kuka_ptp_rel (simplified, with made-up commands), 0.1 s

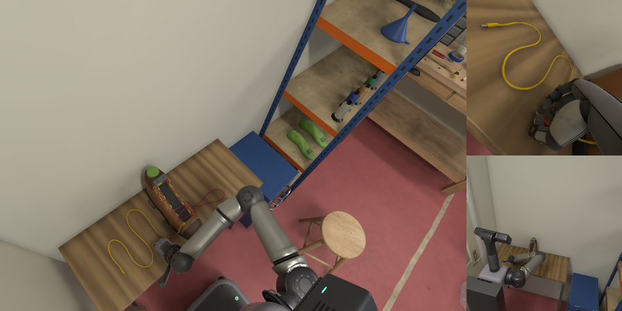R joints 89 23 64 114 39 72 -75, 445 38 2, 0 0 -100, 100 5 0, 5, tips 14 27 91, 15 52 92, 5 37 62, -8 34 55. Torso joints 784. Base. Camera 251 88 1043, 27 -46 -84, -68 -71 17

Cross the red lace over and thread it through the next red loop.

PTP_REL {A1 0.47, A2 1.22, A3 -0.35, A4 0.85, A5 -0.13, A6 -0.38, A7 -0.24}
GRIP(4.9)
